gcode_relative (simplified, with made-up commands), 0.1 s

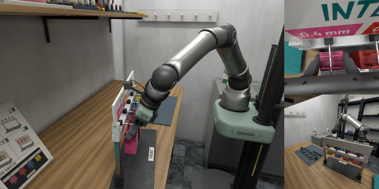R 481 562 213, 47 8 -88, 17 -99 0, 51. Base. Camera 302 1076 573, 24 -89 -38, -96 -27 1

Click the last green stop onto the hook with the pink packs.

G91 G1 X-1.7 Y0.4 Z-0.5 A0.0 B0.0 C0.0 S47.5
